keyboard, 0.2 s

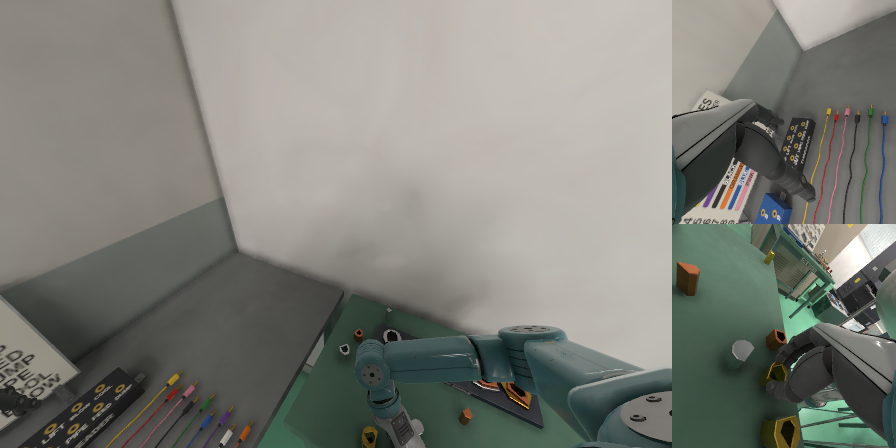R 139 658 165, 0 100 0, 51 0 -86, 30, tips 15 24 124, 24 68 125, 7 69 125. L -471 433 113, 0 100 0, 42 0 -91, 96, tips 15 12 123, 21 -106 124, 4 -106 125. Base. Head -25 30. Camera 690, 0 50 87, 100 0 0

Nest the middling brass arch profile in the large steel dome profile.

R> r17 w4 e4 x15 thumb 0 1 0 middle -1 -1 0
